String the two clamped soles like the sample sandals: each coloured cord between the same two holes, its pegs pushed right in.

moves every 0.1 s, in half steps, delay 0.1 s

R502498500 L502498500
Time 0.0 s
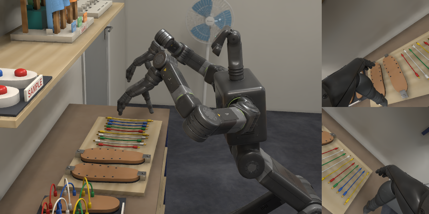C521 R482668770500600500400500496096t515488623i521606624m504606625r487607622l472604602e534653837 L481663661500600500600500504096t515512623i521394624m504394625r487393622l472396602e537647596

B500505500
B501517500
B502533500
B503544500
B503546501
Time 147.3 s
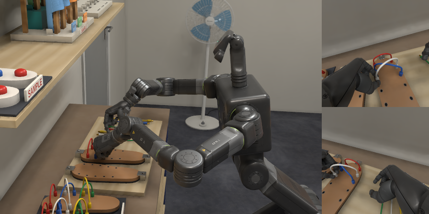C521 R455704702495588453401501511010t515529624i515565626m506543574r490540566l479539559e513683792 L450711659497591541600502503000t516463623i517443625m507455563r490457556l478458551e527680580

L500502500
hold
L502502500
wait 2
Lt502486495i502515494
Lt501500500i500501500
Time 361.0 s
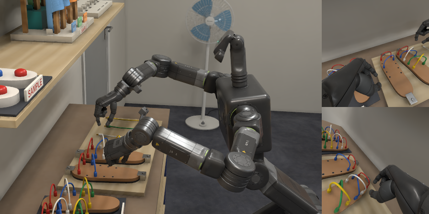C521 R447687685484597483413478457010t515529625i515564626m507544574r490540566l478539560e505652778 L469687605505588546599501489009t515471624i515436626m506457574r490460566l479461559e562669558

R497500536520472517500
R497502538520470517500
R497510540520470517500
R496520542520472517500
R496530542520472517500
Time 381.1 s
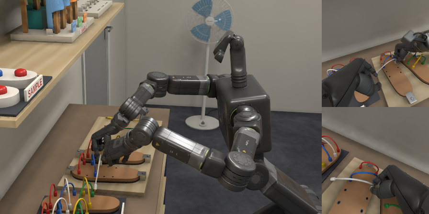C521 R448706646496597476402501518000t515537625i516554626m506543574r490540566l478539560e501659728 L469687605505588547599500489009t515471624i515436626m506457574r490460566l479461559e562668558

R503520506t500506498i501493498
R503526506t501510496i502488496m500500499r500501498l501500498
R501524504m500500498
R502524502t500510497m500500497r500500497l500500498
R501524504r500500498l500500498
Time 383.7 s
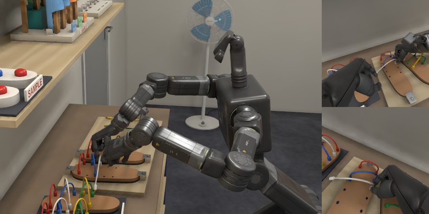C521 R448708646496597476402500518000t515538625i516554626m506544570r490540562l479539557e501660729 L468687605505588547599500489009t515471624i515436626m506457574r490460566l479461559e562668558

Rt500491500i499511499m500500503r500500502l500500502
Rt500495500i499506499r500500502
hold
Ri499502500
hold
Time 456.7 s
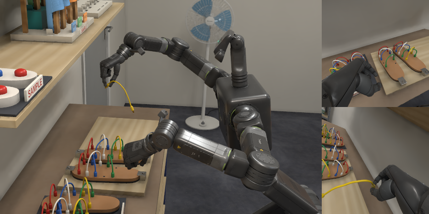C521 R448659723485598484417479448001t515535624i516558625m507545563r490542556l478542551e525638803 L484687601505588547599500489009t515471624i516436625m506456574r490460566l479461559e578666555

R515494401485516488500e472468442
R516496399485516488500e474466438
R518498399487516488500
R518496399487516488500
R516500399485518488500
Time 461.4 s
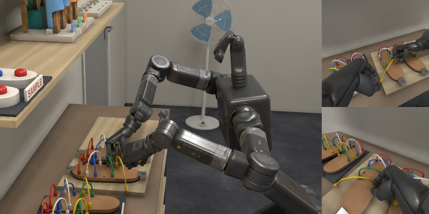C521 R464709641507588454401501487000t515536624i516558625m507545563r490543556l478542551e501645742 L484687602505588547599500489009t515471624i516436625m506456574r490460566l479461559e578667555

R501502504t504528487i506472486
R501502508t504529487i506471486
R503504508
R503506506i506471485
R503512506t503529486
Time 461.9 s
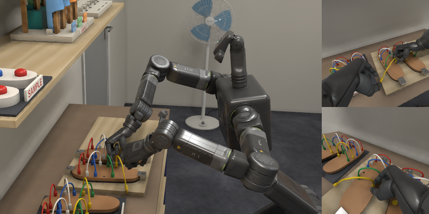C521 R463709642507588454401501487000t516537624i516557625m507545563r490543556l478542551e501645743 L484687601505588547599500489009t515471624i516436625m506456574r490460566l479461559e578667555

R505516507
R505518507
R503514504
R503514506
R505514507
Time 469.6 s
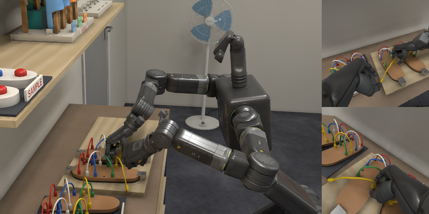C521 R464708642504597476401501487012t515529624i515567623m506544574r490541565l478539559e499659736 L484687601505588547599500489009t515471624i516436625m506456574r490460566l479461559e578667555

Ri499501502
Ri499500502
Ri500499501
R500496502i500498501
R499478504i500498500
R499458508
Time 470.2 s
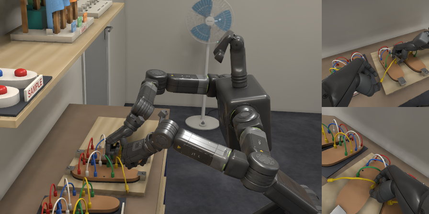C521 R463708642504597476401501487011t515530624i515567625m506543574r490540566l478539559e499659736 L484687601505588547599500489009t515471624i516436625m506456574r490460566l479461559e578667555

R489444523496502499500i500499500
R475444537492508501500
R456448557486514500500i500499500e497484552
R442458569482518500500e497494564
R435462576478520499500e499502570
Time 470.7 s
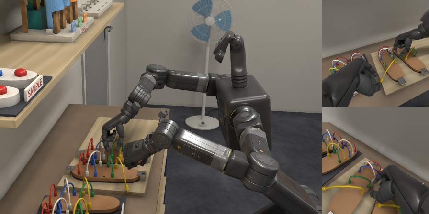C521 R458696649502596471400500492010t515530624i515565626m506544574r490540566l478539559e499654744 L484687601505588547599500489009t515471624i516436625m506456574r490460566l479461559e578667555

R435466578478520499500e501504567 L502498502498500500500
R442470569480518499500e503504555 L499498506490498499500
R450474558484516500500e503508541 L497496510480494497500
R471486534492510501500 L494494513472490498500
R490494515 L494494515466490497500
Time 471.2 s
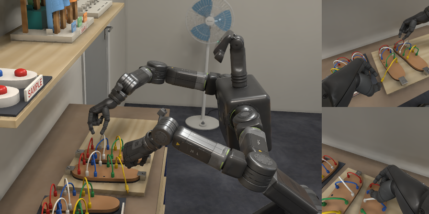C521 R442688667496589454400501509010t515530624i515564626m506544574r490540566l478539559e500655760 L484687602505591541600499491009t515471624i516436625m506456574r490460566l479461559e576667556

R502496502 L494496517462490495500
R504496501500500500500 L492498517462488495500
L491496519462488497500
L491496519462488497500
L491502519462488495500
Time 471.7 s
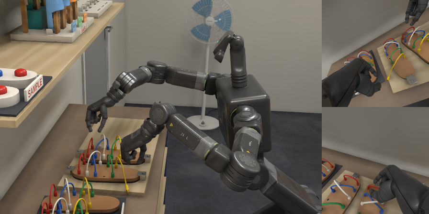C521 R440687668495588453401500511009t515530624i515564626m506544574r490540566l478539559e500655761 L481687605505599510600495503009t515471624i516436625m506456574r490460566l479461559e563668558

L491512519464490495500
L489532521466490497500e447502521
L487554520470490498500e453508522
L487568522472492496500
L487574522472492496500
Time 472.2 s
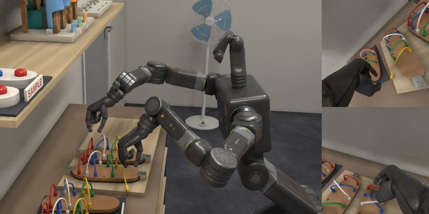C521 R441687668495588453401500511010t515530624i515564626m506544574r490540566l478539559e500655760 L478694608508598480599495514009t515471624i516436625m506456574r490460566l479461559e548669564

L489570521474494497500
L489558519480494497500
L494532511488496500500
hold
hold
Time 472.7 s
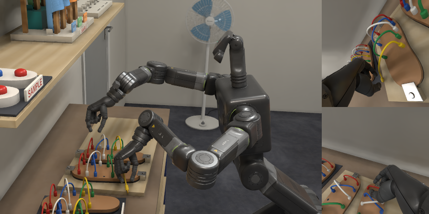C521 R440687668495588453401500511009t515530624i515564626m506544574r490540566l478539559e500655760 L475710612512592462598496521009t515471624i516436625m506456574r490460566l479461559e538675570

hold
L502510500
L500524498
L500530498
L502526498
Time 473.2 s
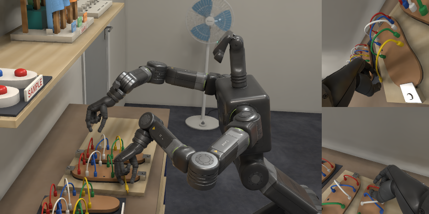C521 R441687668495588453401500511009t515530624i515564626m506544574r490540566l478539559e500655760 L475712611512592462598496521009t515471624i516436625m506456574r490460566l479461559e538676570

R502498502 L504516501
hold
L502498502
hold
Lt501498500i500501500
Lt501496500i500503500
hold
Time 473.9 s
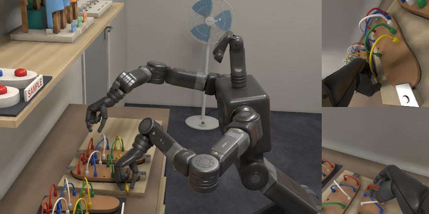C521 R440687668495588453401500511009t515530624i515564626m506544574r490540566l478539559e500655760 L475716611512592462598496521009t515471624i516436625m506456574r490460566l479461559e539678570

Lt500497500i500503500
Lt500497500i500503500
Li500503500
Lt500497500i500504500
Lt499497500i500504500
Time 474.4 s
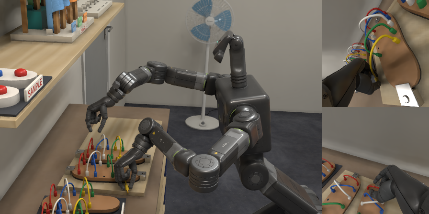C521 R440687668495588453401500511009t515530624i515564626m506544574r490540566l478539559e500655760 L475716611512592462598496521002t515466624i516440625m506456574r490460566l479461559e539678570

Lt500495498i501505498r500500499
Lt501487495i502512495m500500497r500500497l500500498
Lt502481493i503518492
Li503517493m500500497r500500497l501500497
Lt503483494m500500497r500500497
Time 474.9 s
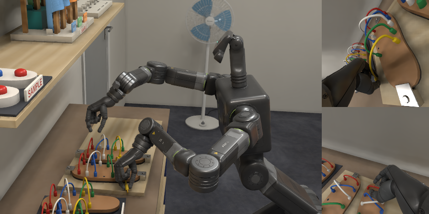C521 R440687668495588453401500511009t515530624i515564626m506544574r490540566l478539559e500655760 L475716611512592462598496521000t515464623i516443625m506456572r490460564l479461558e539678570

Lt503489496i502511496m500500497l501499498
Lt502494498i501506498m500500497r500500497l500500498
Lm500500497l500500498
L502494502m500500497r500500497l500500498
L497478504506502501500t502493498m500500497l500499498
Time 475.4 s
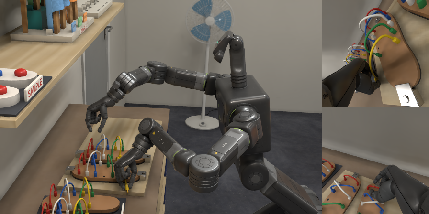C521 R440687668495588453401500511009t515530624i515564626m506544574r490540566l478539559e500655760 L475716611512592462598496521000t515464624i516442625m506456568r490460560l479460554e539678570

L493460505514504502500
L487446506522504505500m500500497r500499498l500499498e511478491
L485446508525504505500e511478491
L480454511529504508500
L476474515531506506500m500499499r499499499l500499499
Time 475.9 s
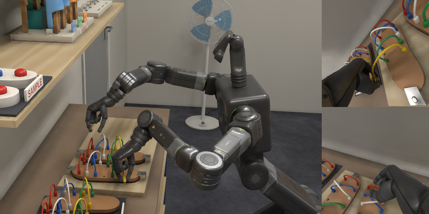C521 R440687668495588453401500511009t515530624i515564626m506544574r490540566l478539559e500655760 L472707612509596475598496518000t515464624i516442625m507456564r490459557l478459552e541674568

L472486514533506509500
L472494516535508509500
L472496516537508509500t502492498i501507498r500498499
L470496516537506509500t502493498i501506498
L470498516535506509500
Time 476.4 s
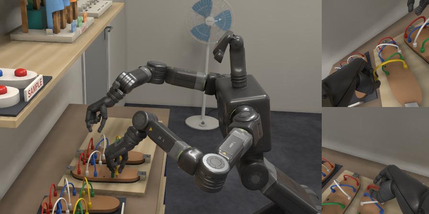C521 R440687668495588453401500511009t515530624i515564626m506544574r490540566l478539559e500655760 L465704617502600505599498510001t515464624i516442625m507455563r490458556l478458551e545675566

L472500516535508509500i501507498
L472502516533506509500
L472508516529506506500
L476512515524504505500
L480514513518502504500t501493498
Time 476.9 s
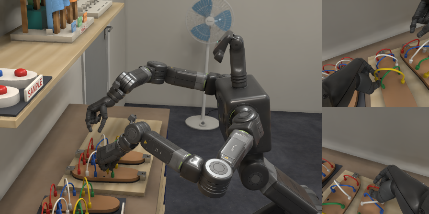C521 R440687668495588453401500511009t515530624i515564626m506544574r490540566l478539559e500655760 L456705622497594535600501504001t515464624i516442625m507455563r490457555l478458551e547680565

L491508509510502503500
L497500506504500503500
hold
hold
L504502501
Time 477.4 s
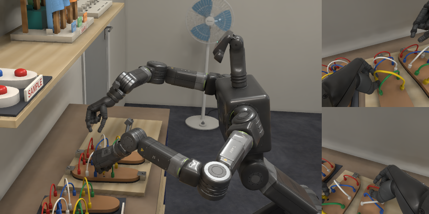C521 R440687668495588453401500511009t515530624i515564626m506544574r490540566l478539559e500655761 L453707624495590543600503504001t515464624i516442625m507455563r490457555l478458551e547682566

L504506501
L504508503
L502508502
L502508502
L502508502
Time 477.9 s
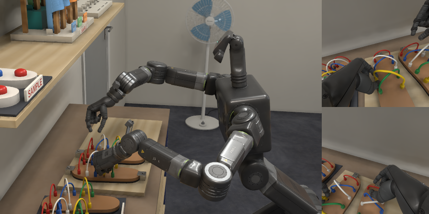C521 R440687668495588453401500511009t515530624i515564626m506544574r490540566l478539559e500655761 L454709624495590543600503504000t515464624i516442625m507455563r490457555l478458551e548682566

hold
L502504502t501491497i501509497
Lt501489497i502511496
Lt501487496i502513495
Lt502482494i503518493
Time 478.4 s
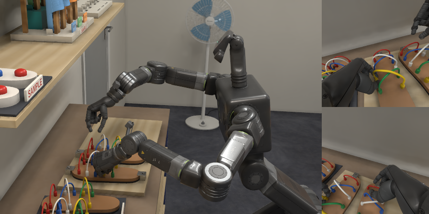C521 R440687668495588453401500511009t515530624i515564626m506544574r490540566l478539559e500655760 L454709624495590543600504504000t515464624i516442625m507455563r490457555l478458551e548683566

L504504503496502499500t503473488i504526487r500500501
L504506503494500499500t503472487i505527486
L504510503i505527486
L504514501
L504516501r500500499
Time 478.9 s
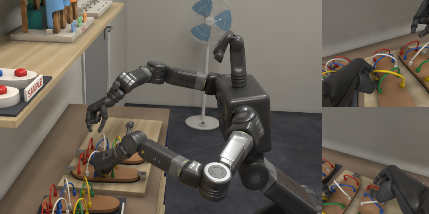C521 R440687668495588453401500511009t515530624i515564626m506544574r490540566l478539559e500655760 L454710625495591541600504503000t515462623i517443625m507455563r490457556l478458551e548683566

L502516498
L504516499
hold
L506514499
hold
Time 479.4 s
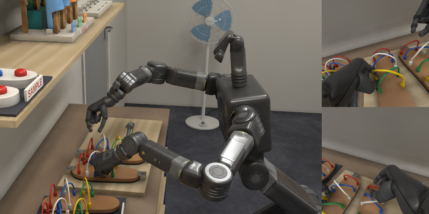C521 R441687668495588453401500511009t515530624i515564626m506544574r490540566l478539559e500655760 L454711625494591541600505503000t515462623i516443625m507455563r490457556l478458551e548683566

L506514501e502496498
L504514503
L502508502
L500504502
hold
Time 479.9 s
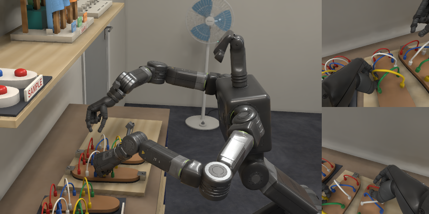C521 R441687668495588453401500511009t515530624i515564626m506544574r490540566l478539559e500655760 L454711625495591541600504503000t515462623i516443625m507455563r490457556l478458551e548682566

L502504500
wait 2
Lt504475489i505525488m500500501r500500501l500500501
Lt502487495i503514495m500500502r500501502
Lt501501500i500500499m500501506r500502505l501503505
Lt500506501i499495501m500501510r500503508l501503508
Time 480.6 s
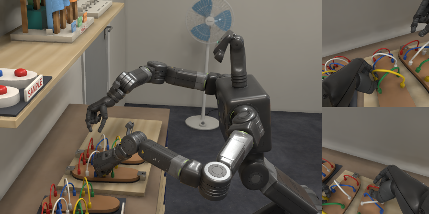C521 R441687668495588453401500511009t515530624i515564626m506544574r490540566l478539559e500655760 L454711625495591541600504503000t515463623i517443625m507455564r490457557l478458551e547682566

Lt500506501i498495501r500502507
Lt499506501i498495501
L504494503498502500500t499505501i499498500m499500502r500500502
L503486504496500499500t499505501i500500499
L501482504494500497500i500501500m500500501r500500501
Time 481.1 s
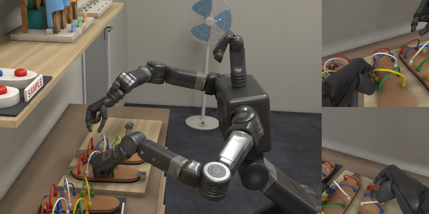C521 R440687668495588453401500511009t515530624i515564626m506544574r490540566l478539559e500655760 L454711624496592540600503503006t515468624i515437626m506456574r490460565l479461559e547682566

L501478504492500497500
L501476504492500497500
L501478504494500497500
L499484504496500497500t501501500
hold
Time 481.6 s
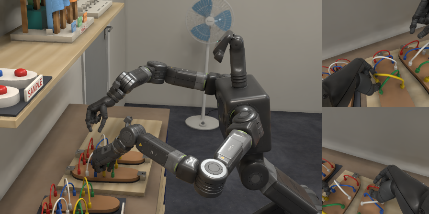C521 R440687668495588453401500511009t515530624i515564626m506544574r490540566l478539559e500655761 L454706625498594535600501503009t514471625i515438626m507456574r490460566l479461559e544680567

L502496502t501500500
Lt501499500
Lt501499500
L502498500t501494500i501506500
L504500497
Lt501494500i501507500
Lt500494500i501506500
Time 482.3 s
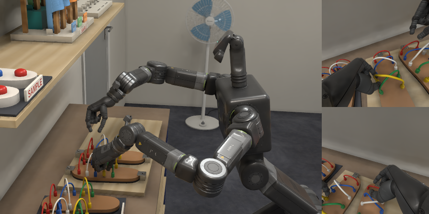C521 R440687668495588453401500511009t515530624i515564626m506544574r490540566l478539559e500655761 L454706624499594535600500503002t515466625i516442626m507456574r490460566l479461559e544680567

Lt500495500i501506500
Lt500495500i501507499
L502500502t500493500i501508498
Lt499492499i500504499
L502504502t501488496i502513496m500500499r500500499
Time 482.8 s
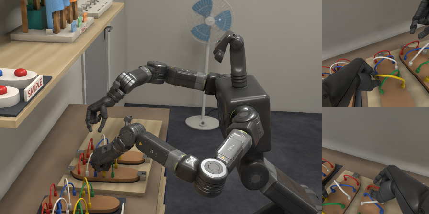C521 R440687668495588453401500511009t515530624i515564626m506544574r490540566l478539559e500655760 L454706624499594535600500503000t515462626i517446626m507456574r490460566l479461559e544680567

L502512500t501488495i502514495m500500497r500500497l500499498
L504520501t501490496i502513496
L504526501m500500497r500499498
L502528500r500499499l501500499
L500532500
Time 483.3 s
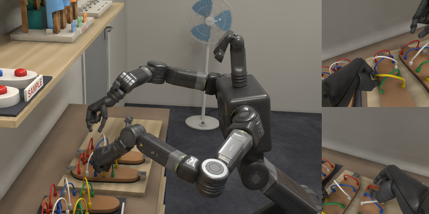C521 R441687668495588453401500511009t515530624i515564626m506544574r490540566l478539559e500655760 L454707624497594535600502503000t516462625i517448626m507456571r490460563l478460557e545680567

L500532500
L502532498
L506524497
L510524497
L510524497
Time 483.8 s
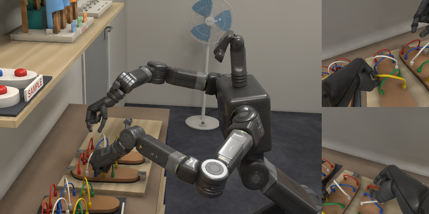C521 R441687668495588453401500511009t515530624i515564626m506544574r490540566l478539559e500655760 L453708624497593536600502503000t516463625i517448626m507456570r490459563l479460557e545681567

L512524500
L510524501
L508524503
L506524503
L504524503
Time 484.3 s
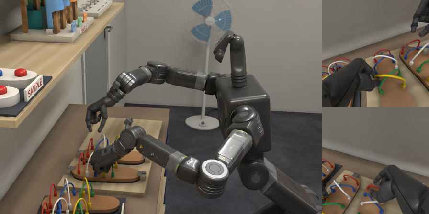C521 R440687668495588453401500511009t515530624i515564626m506544574r490540566l478539559e500655760 L453708624497593535600502503000t516462625i517448626m507456570r490459563l479460557e545681567

L504518503
L506508503
L506502503
hold
hold
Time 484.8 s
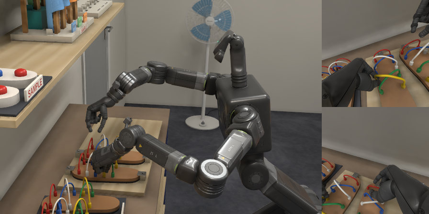C521 R440687668495588453401501511009t515530624i515564626m506544574r490540566l478539559e500655760 L453708624498594535600501503000t516462625i517448626m507456570r490459563l479460557e544681567

hold
hold
Lt500490497i501508497
Lt500497498i500500499m500500502r500500501l500500501
Lt500505499i499491500m500500503r500500502l500500502
Lt500507499i498485501m500500504
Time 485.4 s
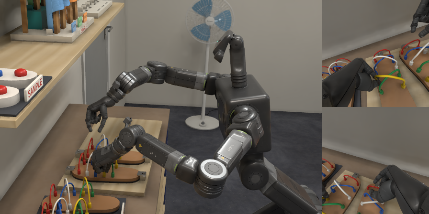C521 R440687668495588453401500511009t515530624i515564626m506544574r490540566l478539559e500655760 L453708624498594535600501503000t516463625i517448626m507456571r490459563l479460557e544681567

Lt499508499i497485499r500500502l500500502
Li498492499
L502496502i500499499r500501501l500501501
Li500502500
Lt499503501
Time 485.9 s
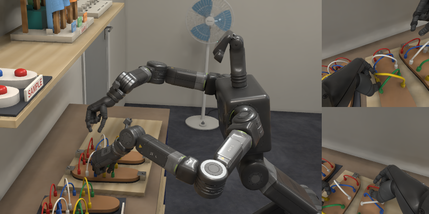C521 R440687668495588453401500511009t515530624i515564626m506544574r490540566l478539559e500655760 L454709624499594535600500503009t515470624i515435625m507456575r490460566l479461560e544681567

hold
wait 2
R512494518 L502478498
R523488537502500500500 L505456493
R533482555504500499500 L514436486500502500500t500502500
R536480561504500499500 L527432479500504500500t501499500
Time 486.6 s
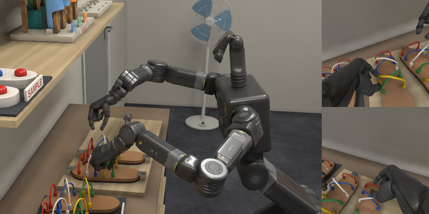C521 R443686673495589454401500511009t515530624i515564626m506544574r490540566l478539559e501655764 L454703623499594535600500503011t514472625i515436625m507456574r490460566l479461560e544680567

R538480564506500499500 L540428469500508500500
R538480564506500499500e521482557 L554430461502512500500
R538480564506500499500 L562432460504512501500t500499500e550470474
R538480566506500499500 L564432460504512501500
R540480566 L555438465502512498500
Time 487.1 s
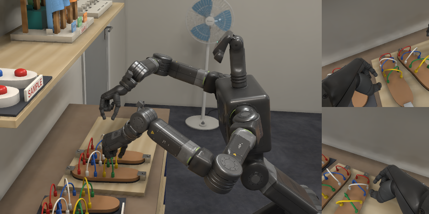C521 R453681689496591459401500511009t515530624i515564626m506544574r490540566l478539559e506651779 L466685614501593536600501495010t515471625i515436625m507456574r490460566l479461560e553673562

R538482564504500499500 L544450472502510498500
R531482557506500499500 L526472485
R524486544 L509490495500502500500
R517492526
L500498502
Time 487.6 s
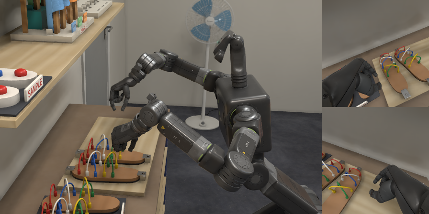C521 R461677703496592462401501511009t515530624i515564626m506544574r490540566l478539559e512649792 L474677608504593537599501489009t515471625i515436625m507456574r490460566l479461560e560669559

hold
hold
hold
hold
hold
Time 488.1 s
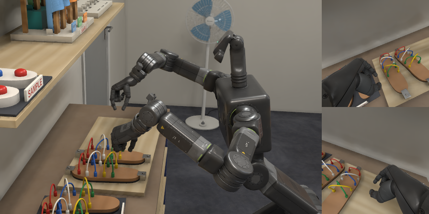C521 R462677703496592462401501511009t515530624i515564626m506544574r490540566l478539559e513649793 L474677608504593537599500489009t515471625i515436625m507456574r490460566l479461560e559670559

hold
hold
hold
hold
hold
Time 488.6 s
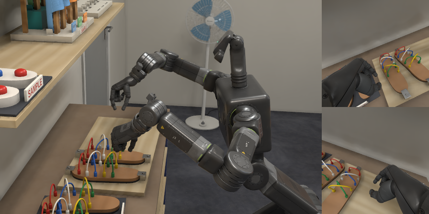C521 R462677703496592462401501511009t515530624i515564626m506544574r490540566l478539559e513649793 L474677608504593537599500489009t515471625i515436625m507456574r490460566l479461560e559670559

done
